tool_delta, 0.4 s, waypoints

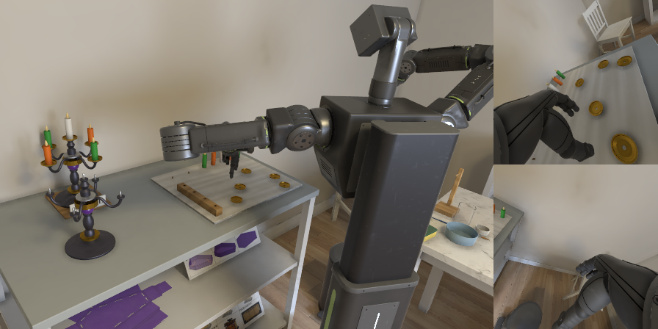R 558 359 1464, 0 100 0, -24 0 97, 81, tips 13 -10 103, 18 89 104, 3 90 105, -11 90 102, -24 88 86. L 2 611 1263, 0 100 -1, -10 -1 -99, 56, tips 13 -5 104, 20 -74 106, 5 -73 105, -9 -34 56, -18 -33 50. Base. Camera 1543, 4 42 91, 100 -9 0

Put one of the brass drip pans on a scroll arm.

R500500500500500500500 L525533571501500519501t500500500i500500500m500500500l500500499
